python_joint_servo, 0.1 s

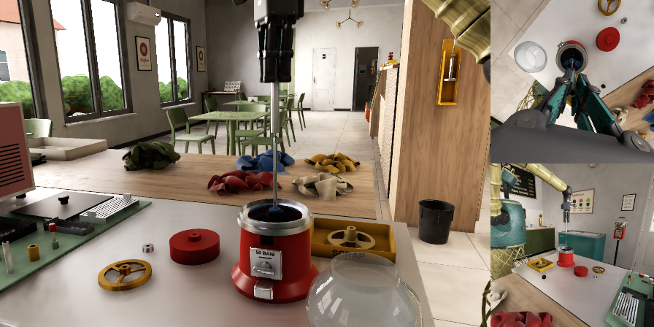R joints 143 28 41 103 -46 -70 42, 711 -137 419, 0 0 -100, 6 -100 0, 9. Torso joints 685. Base. Camera 903 513 415, -19 -95 -24, -98 20 -2
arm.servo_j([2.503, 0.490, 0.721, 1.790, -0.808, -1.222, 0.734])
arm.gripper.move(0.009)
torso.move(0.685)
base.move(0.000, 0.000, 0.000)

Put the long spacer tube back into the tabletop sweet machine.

arm.servo_j([2.500, 0.488, 0.717, 1.794, -0.810, -1.213, 0.737])
arm.gripper.move(0.000)
